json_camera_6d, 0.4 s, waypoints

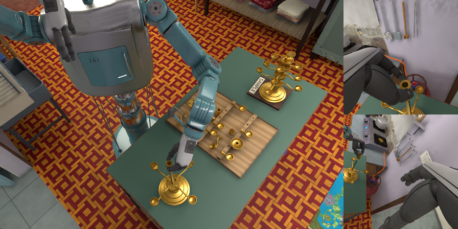R -299 -213 738, 6 54 84, 15 83 -54, 96, tips 15 -12 123, 21 106 124, 4 106 125. L -7 170 846, -48 50 72, -5 -84 54, 10, tips 16 -28 124, 16 -61 125, 7 -45 63. Base. Camera 1939, -7 -54 -84
{"right": {"position": [-0.299, -0.213, 0.738], "rotation": [0.986, -0.162, 0.029, 0.152, 0.825, -0.544], "gripper": 0.096, "thumb": [0.015, -0.012, 0.123], "index": [0.021, 0.106, 0.124], "middle": [0.004, 0.106, 0.125]}, "left": {"position": [-0.007, 0.170, 0.846], "rotation": [-0.875, -0.223, -0.430, -0.053, -0.838, 0.543], "gripper": 0.010, "thumb": [0.016, -0.028, 0.124], "index": [0.016, -0.061, 0.125], "middle": [0.007, -0.045, 0.063]}, "base": [0.000, 0.000, 0.000]}

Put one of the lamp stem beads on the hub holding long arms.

{"right": {"position": [-0.299, -0.213, 0.738], "rotation": [0.986, -0.162, 0.029, 0.152, 0.825, -0.544], "gripper": 0.096, "thumb": [0.015, -0.012, 0.123], "index": [0.021, 0.106, 0.124], "middle": [0.004, 0.106, 0.125]}, "left": {"position": [0.001, 0.229, 0.935], "rotation": [-0.883, -0.213, -0.419, -0.053, -0.840, 0.540], "gripper": 0.000, "thumb": [0.018, -0.043, 0.120], "index": [0.018, -0.046, 0.121], "middle": [0.007, -0.045, 0.064]}, "base": [0.000, 0.000, 0.000]}
